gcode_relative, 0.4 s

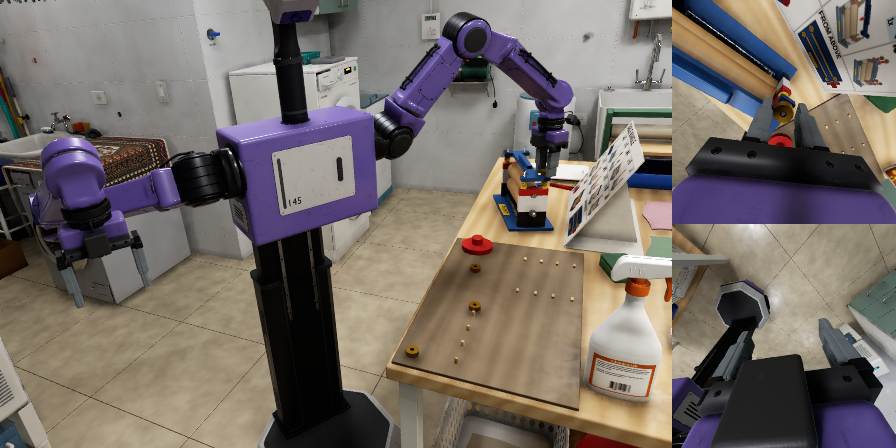R 259 -460 270, 0 0 -100, 0 -100 0, 94. L 202 694 190, 0 1 -100, 98 -20 0, 33. Base. Camera 1044 -433 661, -81 42 -42, 49 87 -9

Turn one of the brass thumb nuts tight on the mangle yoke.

T2 G91 G1 X-0.9 Y0.0 Z0.9 A0.0 B0.0 C26.7 S32.9
